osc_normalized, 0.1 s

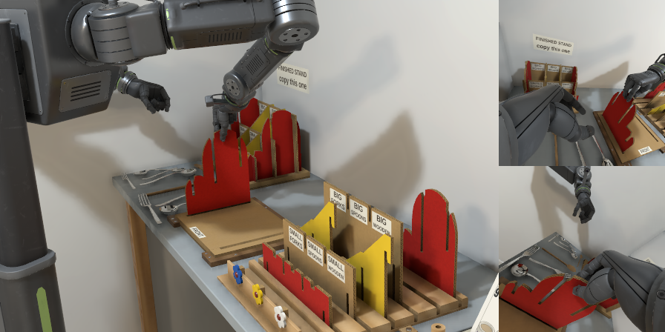R 450 -82 183, 4 18 -98, 48 86 18, 0, tips 12 31 104, 19 43 106, 5 45 104, -9 35 47, -18 35 43. L 467 150 223, -35 -72 -60, -92 40 5, 14, tips 13 -21 105, 13 -57 106, 5 -37 62, -8 -34 55, -18 -33 50. Base. Camera -703 -1165 612, 72 62 -31, 64 -77 -6

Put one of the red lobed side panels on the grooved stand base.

[0.000, -0.001, -0.026, 0.000, 0.000, 0.000, 1.00, 0.000, 0.000, 0.000, 0.000, 0.000, 0.000, 0.000, 0.000, 0.000, 0.000, 0.000, 0.000, 0.000, 0.000, 0.000, 0.000, 0.000, 0.000, 0.000, 0.000, 0.000, 0.65, 0.000, 0.000, 0.000, 0.000, 0.000, 0.000, 0.000, 0.000, 0.000, 0.000, 0.000, 0.000, 0.000, 0.000, 0.000, 0.000, 0.000, 0.000]
